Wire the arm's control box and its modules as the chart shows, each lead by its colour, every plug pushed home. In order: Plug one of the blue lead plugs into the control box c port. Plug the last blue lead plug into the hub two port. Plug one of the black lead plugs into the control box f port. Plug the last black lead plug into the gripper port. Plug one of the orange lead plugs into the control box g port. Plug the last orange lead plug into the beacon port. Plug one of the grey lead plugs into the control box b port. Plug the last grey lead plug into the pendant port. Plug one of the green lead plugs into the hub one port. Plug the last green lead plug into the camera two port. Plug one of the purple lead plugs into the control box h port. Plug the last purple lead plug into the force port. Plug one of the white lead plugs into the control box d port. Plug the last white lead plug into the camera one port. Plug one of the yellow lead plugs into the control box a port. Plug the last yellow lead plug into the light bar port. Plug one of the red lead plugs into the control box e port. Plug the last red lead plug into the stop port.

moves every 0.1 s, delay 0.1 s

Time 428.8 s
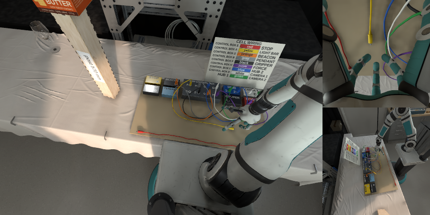C562 R608699328500600499590500544101t500382627i612463629m513518647r480528647l479493647e580544293

R484532490499503494500
R491526494
R496517497
R499507499
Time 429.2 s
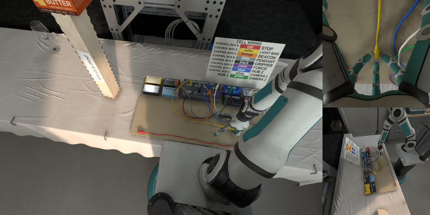C563 R603711324507600498591495540101t500382627i612463629m513518647r480528647l479493647e582550301

hold
hold
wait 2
R501500499
R501501499
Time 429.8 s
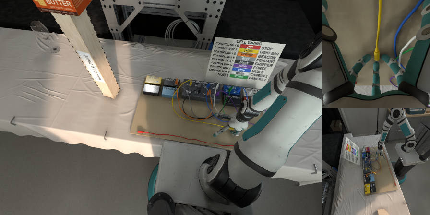C562 R603712325506600498591495540101t500382627i612463629m513518647r480528647l479493647e582551302

hold
Rl499500499
hold
Rm500500499
Rr498503500l506502500
Rm496495500
Rm496495500l506502500
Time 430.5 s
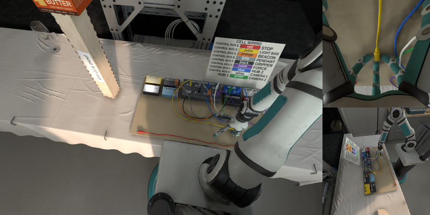C562 R603712324506600498591495540101t500382627i612463629m513517646r478530647l482494646e583552303

Rm496495500l506502500
Rm496495500l506502500
Rm496495499l506502499
Rm496495499l507501499
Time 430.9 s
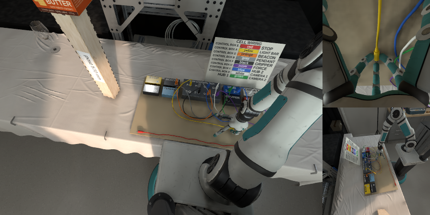C562 R603712325507600498591495541098t500382627i612463629m509512647r478531647l487496647e583552303

Rm496495499
Rm496495499l506502499
Rl507502498
Rm495495498l509503496
Rm493494497l510504494
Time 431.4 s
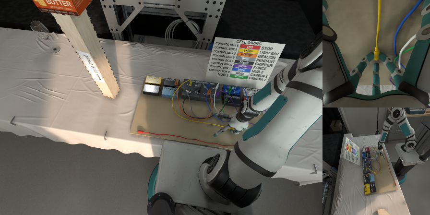C562 R603712325507600498591495541097t500382627i612463629m509511649r478531647l489496649e583551302

Rm492493496l510505494
Rm491490494l512505493
Rm491489492l513506492
hold
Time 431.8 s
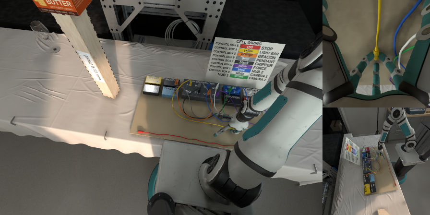C562 R603712325507600499591494540097t500382627i612463629m508510649r478531647l489495648e583551302

hold
Rm491490493
hold
hold
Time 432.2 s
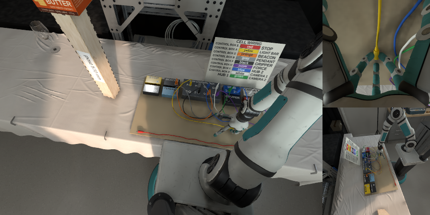C562 R603712325507600499591494540097t500382627i612463629m508509648r478531647l489495648e583551302

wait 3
R497488500500498500500
R495471500500497500500
R494452502500496500500
R492440503500495500500
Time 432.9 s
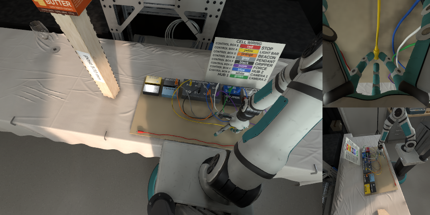C563 R602706325507600499590494543097t500382627i612463629m509509648r478531647l490494648e579547298

R489435504500494500500
R485438506500491501500m490490492
R471451513499481501500
R456467519499472501500
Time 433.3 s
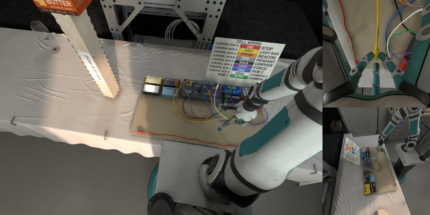C562 R598680327507600500586494551097t500382627i612463629m509509648r478531647l490494648e564533279

R446483524499466502500
R442494526499463502500
R441500527499462502500
R441501527499462502500
